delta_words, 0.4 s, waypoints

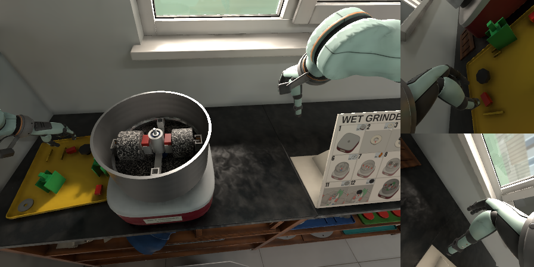R 232 272 356, 27 96 3, -7 -1 100, 81, tips 13 -11 103, 18 89 104, 3 89 105. L -469 483 381, -13 98 16, -80 -1 -60, 24, tips 13 -14 104, 12 -65 105, 5 -37 62. Base. Camera 562, 1 75 66, 100 -1 0

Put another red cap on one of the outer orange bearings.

R down 1 tipaway 0t500500500i500500500m500500500 L left 14 down 31 away 5 cw 2 tipleft 1 open 1t499500500i500500500m500500499 B500500500
